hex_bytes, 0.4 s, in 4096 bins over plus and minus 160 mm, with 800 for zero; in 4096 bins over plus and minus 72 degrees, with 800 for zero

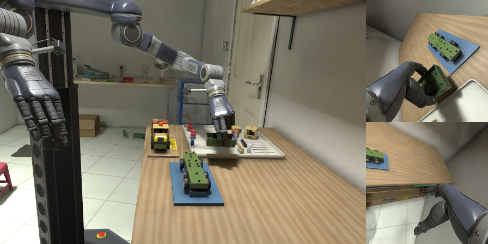R -269 185 519, 0 100 0, 80 0 -60, 96, tips 15 -12 123, 21 106 124, 4 106 125, -13 107 122, -28 104 102. L 150 289 882, 26 96 0, 0 0 100, 65, tips 16 -8 125, 23 -88 125, 6 -88 125, -10 -41 57, -22 -40 52. Base. Camera 387, 2 27 96, 100 -6 0

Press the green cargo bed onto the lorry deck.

8008008008008008000008008008008008008008008008008008008008008008008E741975D8D380EB3B7908008008008008008008008008008017F57F37FB7F47F5800800800
